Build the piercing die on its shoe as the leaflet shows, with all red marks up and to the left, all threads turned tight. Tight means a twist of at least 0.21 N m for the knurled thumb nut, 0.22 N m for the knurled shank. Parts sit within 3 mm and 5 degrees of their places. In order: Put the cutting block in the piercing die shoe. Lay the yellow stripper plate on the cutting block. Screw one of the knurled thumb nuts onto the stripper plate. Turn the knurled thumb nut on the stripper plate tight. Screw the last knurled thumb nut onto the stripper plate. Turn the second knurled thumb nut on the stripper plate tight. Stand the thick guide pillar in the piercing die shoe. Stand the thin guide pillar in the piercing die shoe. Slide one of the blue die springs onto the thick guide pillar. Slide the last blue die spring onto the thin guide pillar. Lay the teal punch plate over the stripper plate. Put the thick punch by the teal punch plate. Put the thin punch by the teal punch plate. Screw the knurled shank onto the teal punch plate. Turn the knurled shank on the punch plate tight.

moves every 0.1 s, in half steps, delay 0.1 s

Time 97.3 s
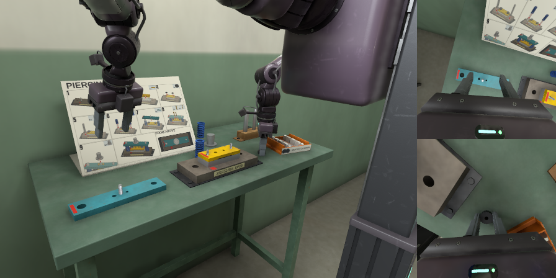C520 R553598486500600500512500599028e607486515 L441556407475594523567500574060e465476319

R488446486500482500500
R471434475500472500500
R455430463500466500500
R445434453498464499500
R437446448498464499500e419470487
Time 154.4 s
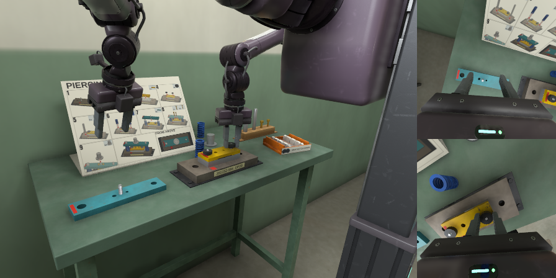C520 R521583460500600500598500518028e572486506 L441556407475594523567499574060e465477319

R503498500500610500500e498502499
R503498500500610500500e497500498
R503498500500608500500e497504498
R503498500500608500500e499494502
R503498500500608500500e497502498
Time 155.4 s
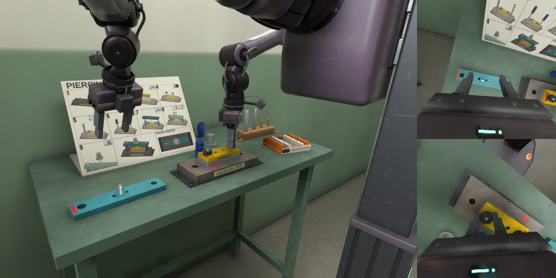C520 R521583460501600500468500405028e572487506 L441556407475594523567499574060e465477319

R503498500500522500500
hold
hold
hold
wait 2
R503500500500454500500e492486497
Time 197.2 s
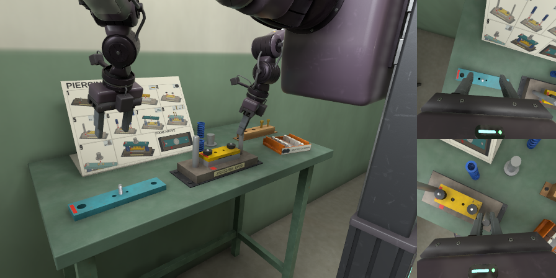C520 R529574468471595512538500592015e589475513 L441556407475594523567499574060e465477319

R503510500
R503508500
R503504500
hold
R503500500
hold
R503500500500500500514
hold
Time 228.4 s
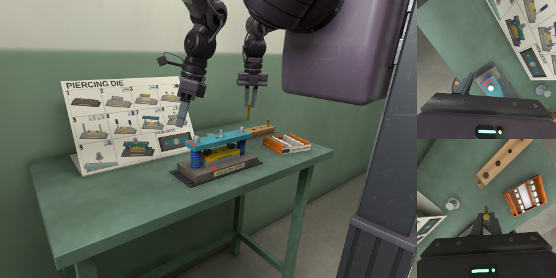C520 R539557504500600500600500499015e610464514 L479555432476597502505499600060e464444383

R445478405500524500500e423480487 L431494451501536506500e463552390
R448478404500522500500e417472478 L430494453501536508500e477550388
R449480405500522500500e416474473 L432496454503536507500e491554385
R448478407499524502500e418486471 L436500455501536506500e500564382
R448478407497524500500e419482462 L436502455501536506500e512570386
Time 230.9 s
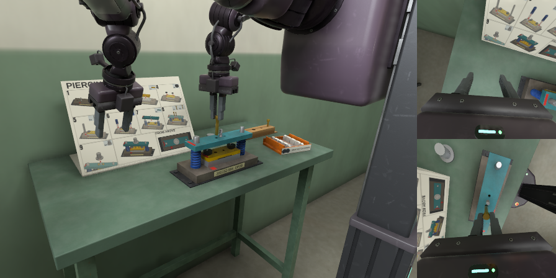C520 R507556450501600500585499447015e560458494 L441556408475594523567500574060e465477320

R503502500
R503508500
R504510501
R504508501
R503508500
R503508500
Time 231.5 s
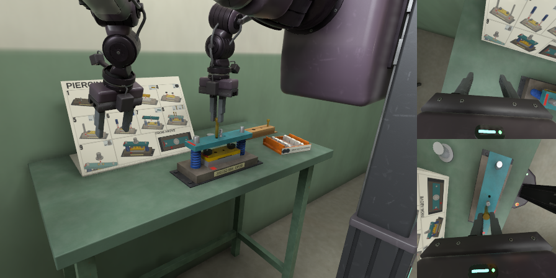C520 R507558450501600500585499447015e559459494 L441556408475594523567500574060e465477320

hold
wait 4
R503498500
hold
hold
R504508498
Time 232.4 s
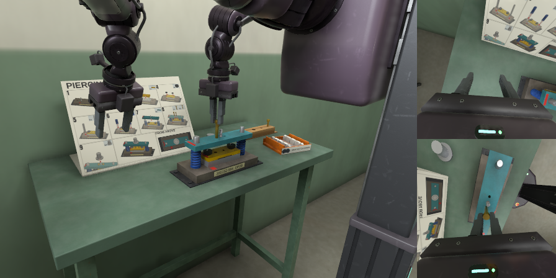C520 R507559450501600500585499447015e559460494 L441556408475594523567500574060e465477320

R504518498
R503524500
R503524500
R504524501
R504524501
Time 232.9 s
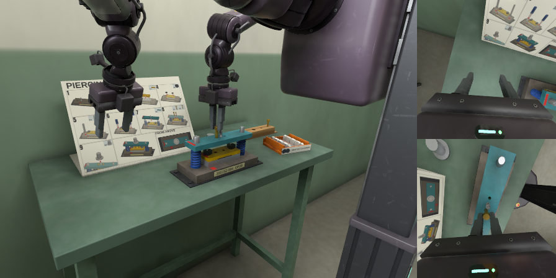C520 R507565450501600500585499447015e558463494 L441556408475594523567500574060e465477320

R503524500
R503522500
R503516500
R503512500
R503506500
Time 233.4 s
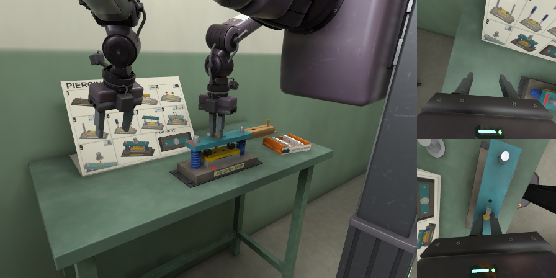C520 R507571450501600500585499447015e556467493 L441556408475594523567500574060e465477320

hold
hold
R503500500500500500514
hold
hold
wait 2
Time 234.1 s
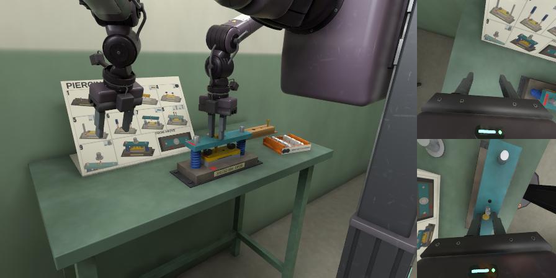C520 R508571449501600500585499447028e556468493 L441556408475594523567500574060e465477320

hold
R502490501
R502472501e502478497
R507456507500496500505
R514446518500488500500
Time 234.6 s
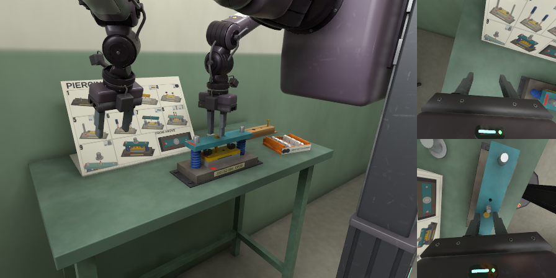C520 R507567450501600500585499447029e557465493 L441556408475594523567500574060e465477320

R530452541500484500500
R546472570500480500500
R558488588498478499500
R562492593500478500500e580484542
R563496591500478500500e582480533
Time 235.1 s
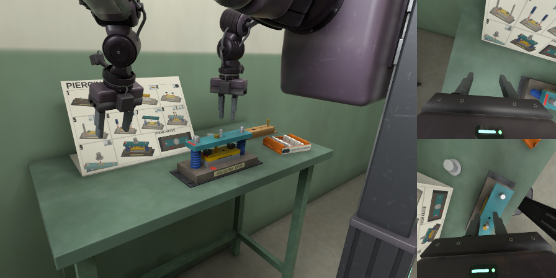C520 R518559467501600500593499463029e571458502 L441556408475594523567500574060e465477320

R560498589500480500500
R560500589500480500500
R560504592500478500500
R560506592500478500500
R560506592502478501500e574516513
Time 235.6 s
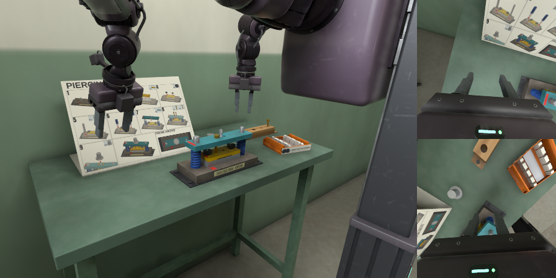C520 R534559492501600499599499483034e595455510 L441556408475594523567499574060e465477319

R560508592502478501500e571524511
R560508592500478500500e567532509
R561508590501478498500e561526504
R560510589503478500500e552522500
R557510589502478501500e543524498
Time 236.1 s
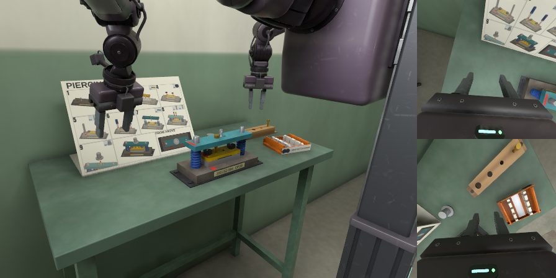C520 R550562518500600500600500504034e616461513 L441556408475594523567500574060e465477319

R558514590500480500500e536522498
R558518590500478500500e527526500
R558522588500478500500e520524499
R556526584502478501500e507518500
R550528575503478500500e503526502
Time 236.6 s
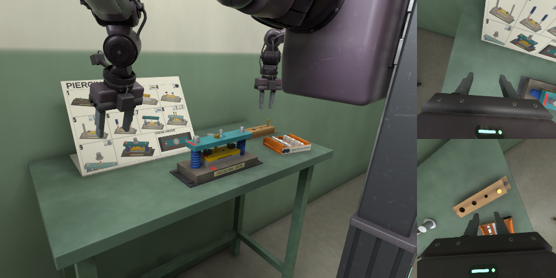C520 R566567543500600499597500524034e626468512 L441556408475594523567500574060e465477319

R537530555503480500500
R519532526500484500500
R504522508500490500500
R500508500502496501500
hold
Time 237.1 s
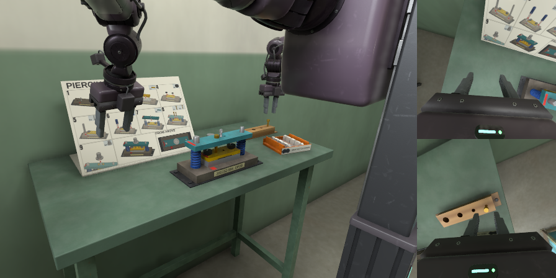C520 R572575553500600500592500538034e626473513 L441556408475594523567500574060e465477319

R502498497
hold
hold
hold
R498498496
hold
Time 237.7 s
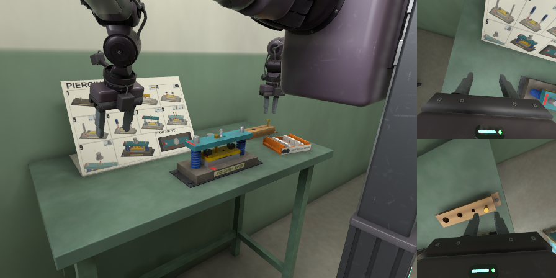C520 R572575553500600500592500538034e626473513 L441556408475594523567500574060e465477319

hold
hold
R504512498500500500494 L501498498
R504526498
R501532498
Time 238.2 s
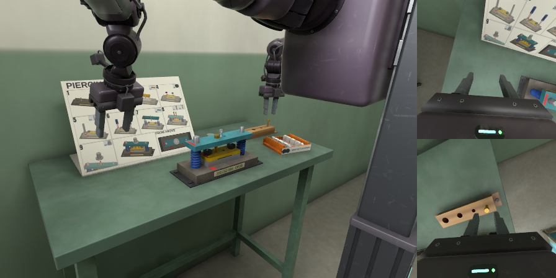C520 R572578553500600500592500538034e626474513 L441556408475594523567500574060e465477319

R501532498
R501528498
R502522497
hold
hold
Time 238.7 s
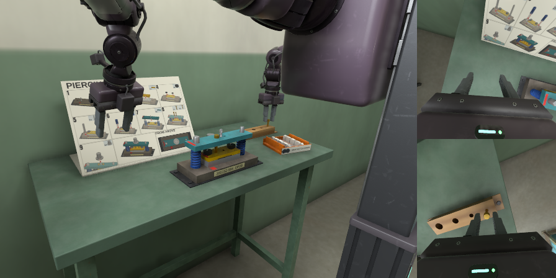C520 R572585553500600500592500538028e624477514 L441556408475594523567500574060e465477319

R501498498500500500472
hold
hold
hold
hold
hold
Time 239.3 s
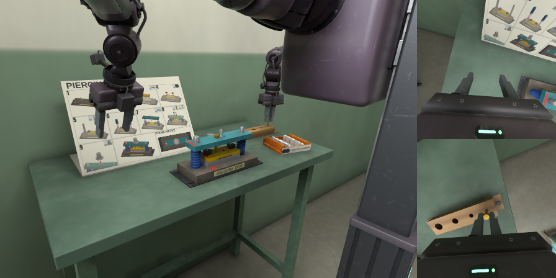C520 R572585553500600500592500538013e623477514 L441556408475594523567500574060e465477319

hold
hold
R501480498
R501462498
R501450498500496500500
R499446494500490500500
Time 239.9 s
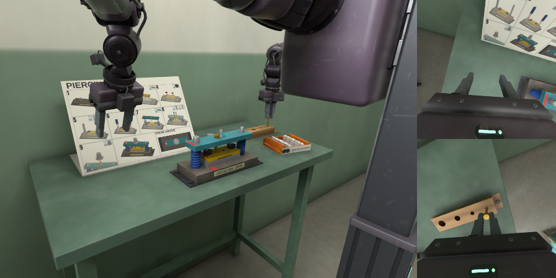C520 R572579553500600500592500539013e625475513 L441556408475594523567500574060e465477319

R485446470500480500500
R469450444500470500500
R458454424500466500500
R451460414500464500500
R447466409500464500500
